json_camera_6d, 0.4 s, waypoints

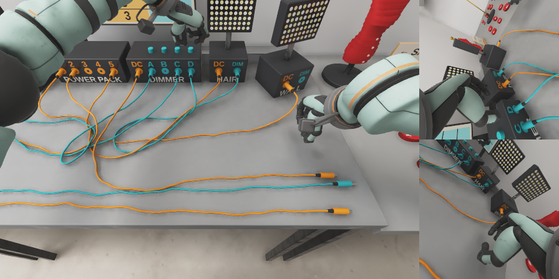R 196 -19 430, 0 61 79, 2 -79 61, 10, tips 14 23 90, 15 55 92, 5 36 62. L -50 -246 520, -9 31 95, -97 20 -16, 8, tips 15 -25 90, 15 -55 91, 5 -36 62. Base. Head 0 34. Camera 1204, 0 -61 -79
{"right": {"position": [0.196, -0.019, 0.430], "rotation": [-1.000, -0.014, 0.011, 0.018, -0.791, 0.611], "gripper": 0.010, "thumb": [0.014, 0.023, 0.090], "index": [0.015, 0.055, 0.092], "middle": [0.005, 0.036, 0.062]}, "left": {"position": [-0.050, -0.246, 0.520], "rotation": [0.239, 0.928, -0.286, -0.967, 0.201, -0.156], "gripper": 0.008, "thumb": [0.015, -0.025, 0.090], "index": [0.015, -0.055, 0.091], "middle": [0.005, -0.036, 0.062]}, "base": [0.000, 0.000, 0.000], "head": [-0.002, 0.592]}

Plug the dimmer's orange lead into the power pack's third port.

{"right": {"position": [0.196, -0.018, 0.430], "rotation": [-1.000, -0.012, 0.013, 0.017, -0.791, 0.611], "gripper": 0.010, "thumb": [0.014, 0.023, 0.090], "index": [0.014, 0.056, 0.092], "middle": [0.005, 0.036, 0.062]}, "left": {"position": [-0.050, -0.246, 0.520], "rotation": [0.240, 0.928, -0.286, -0.967, 0.202, -0.154], "gripper": 0.008, "thumb": [0.015, -0.025, 0.090], "index": [0.015, -0.054, 0.091], "middle": [0.005, -0.036, 0.062]}, "base": [-0.057, -0.064, 0.000], "head": [-0.005, 0.589]}
